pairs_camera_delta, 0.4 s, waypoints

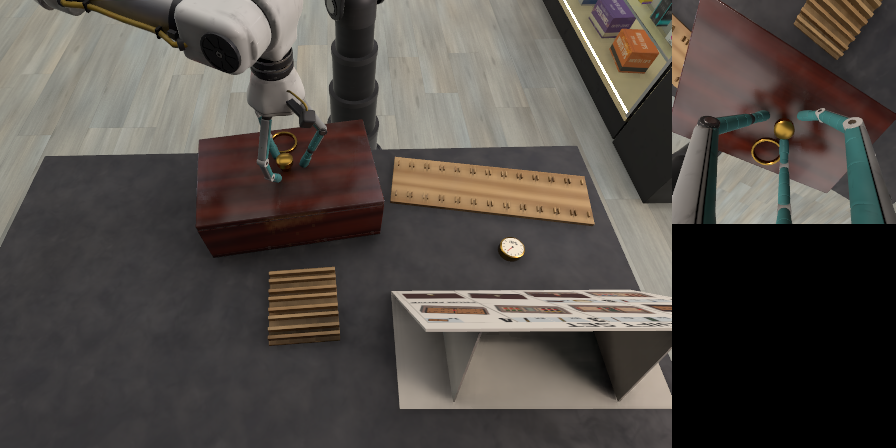R -91 -108 729, -2 53 85, -99 11 -9, 47, tips 0 -31 199, 26 15 199, -24 14 200. Base. Camera 1541, -2 -53 -85

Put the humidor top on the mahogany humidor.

position x=+1 y=+2 z=+3 rotation rx=+0.1 ry=-0.5 rz=+0.2 grip=-1 thumb thumb_x=+0 thumb_y=+1 thumb_z=+0 index index_x=+2 index_y=+1 index_z=+1 middle middle_x=-4 middle_y=+2 middle_z=+0 | base forward=+0 left=+0 turn_left=+0.0
